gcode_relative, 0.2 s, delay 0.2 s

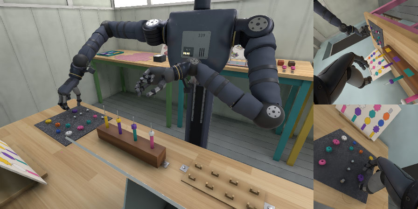R 425 -505 35, 0 0 -100, 99 -13 0, 41, tips 15 18 125, 24 75 125, 7 74 126, -10 40 66, -21 39 60. L 409 -98 169, 96 -11 -26, 12 99 0, 28, tips 15 -25 124, 24 -69 126, 6 -68 125, -10 -40 66, -21 -39 60. Base. Camera 885 204 407, -79 -41 -46, -45 89 -3

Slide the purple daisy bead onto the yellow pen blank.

T1 G91 G1 X-0.9 Y-0.3 Z-0.4 A0.0 B0.0 C0.0 S40.8
